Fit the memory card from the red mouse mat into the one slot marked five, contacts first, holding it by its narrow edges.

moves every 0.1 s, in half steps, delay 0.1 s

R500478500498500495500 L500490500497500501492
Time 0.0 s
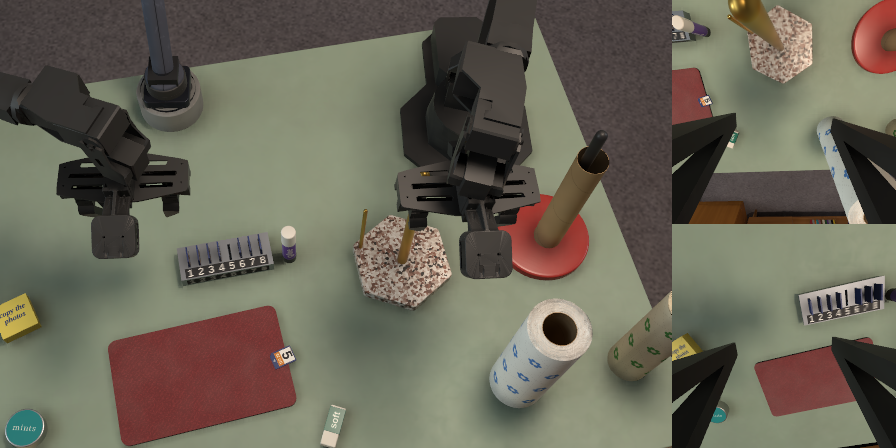C564 R443745370498600501600502505066 L540724358500600501600499504066

L489498494495506502500
L473508488494514503489
L449522478491528504500
L427538471491538504492
L415546464490546506500
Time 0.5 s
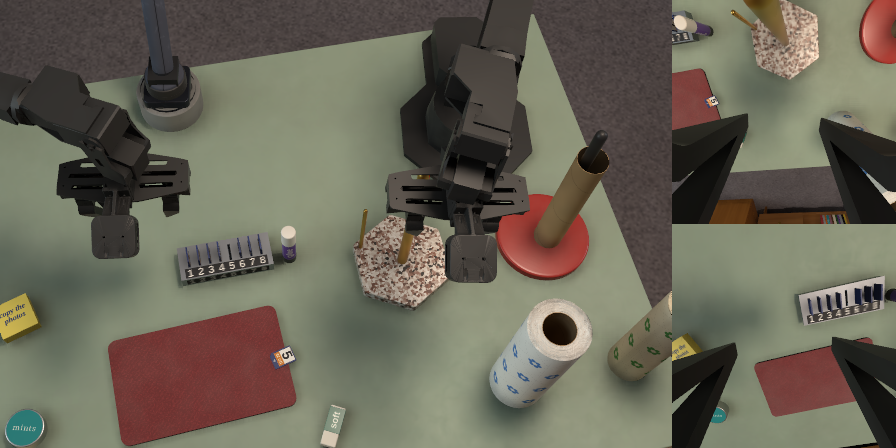C564 R443745370498600501600502505066 L536726356499600499600501496045

L407550462490548506492
L406552460489550508500
L406552460489548508500
L406552460487550507500
L406550460487548507500
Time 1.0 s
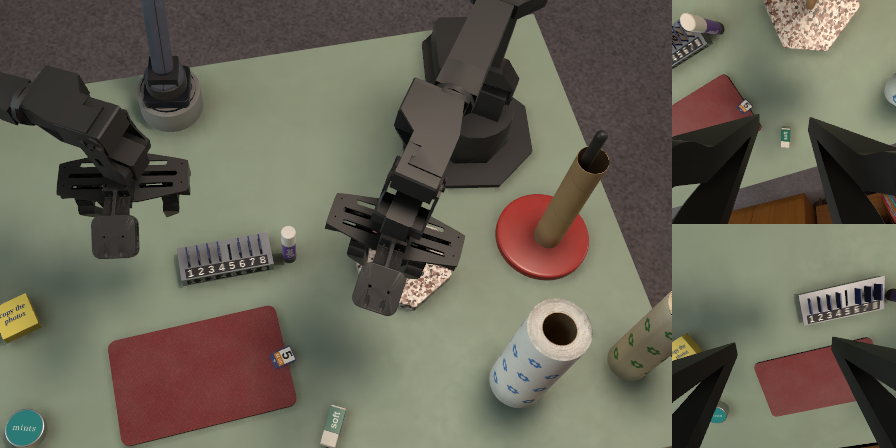C564 R443745370498600501600502505066 L519737348495600494593503463034

L407550458486548509500
L411552458486548509500
L418560462485548510500
L426570465485548510500
L436580471486548509500
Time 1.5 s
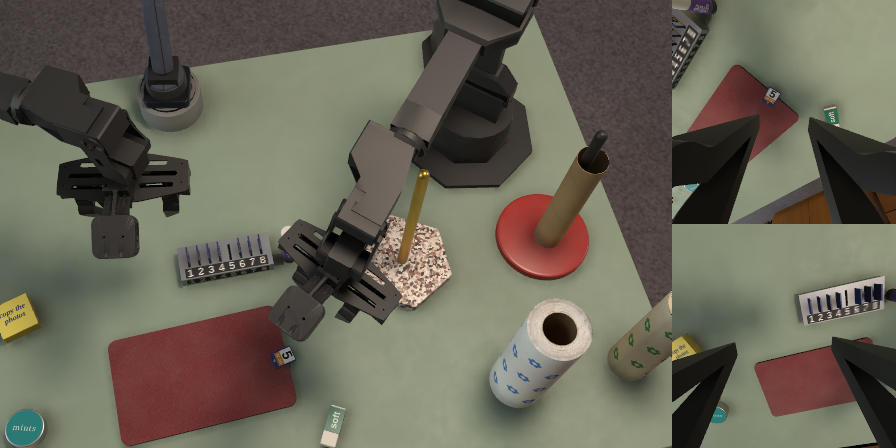C564 R443745370498600501600502505066 L504749342489599491577503436034

L450592478489548508500
L464594486489544508500
L478588491491540509500
L488574494492530507500
L494560495495520504500
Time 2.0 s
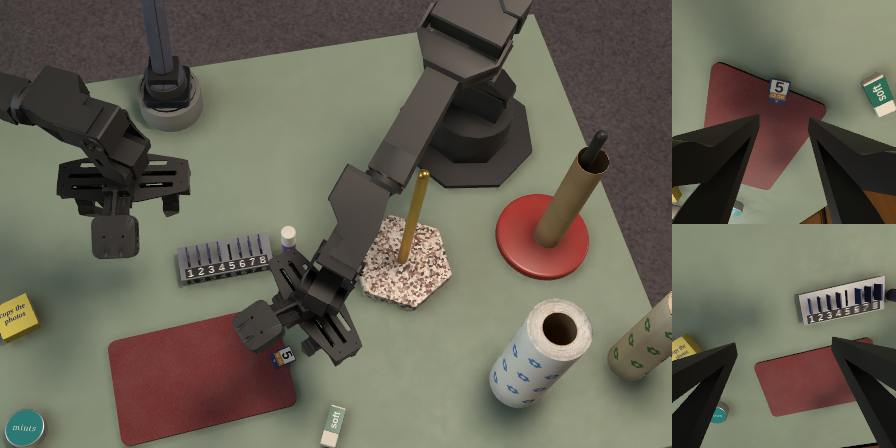C564 R443745370498600501600502505066 L494769338480597489548500412034

L498540495
hold
L500506496
hold
hold
